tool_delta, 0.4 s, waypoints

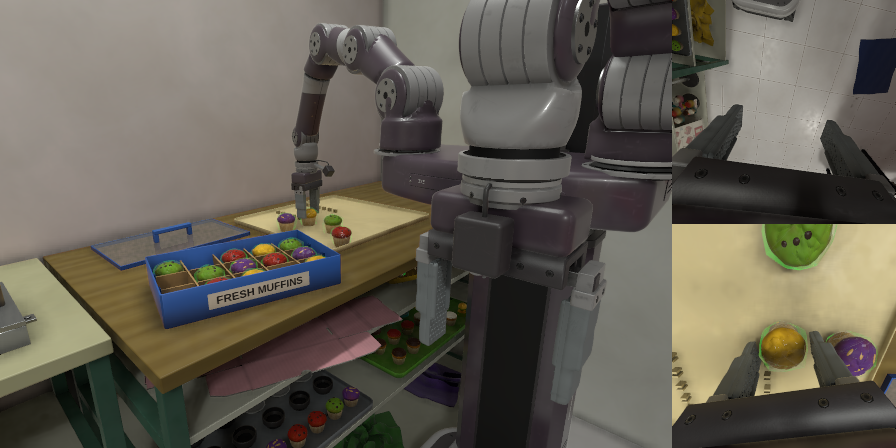R -89 312 1199, 0 100 -1, -50 -1 -87, 60. L 119 185 277, 0 100 0, 72 0 -70, 94. Base. Camera 358, 0 28 96, 100 2 0

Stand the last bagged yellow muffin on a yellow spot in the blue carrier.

R501500500500500500497 L500500500500500500500 B500500500
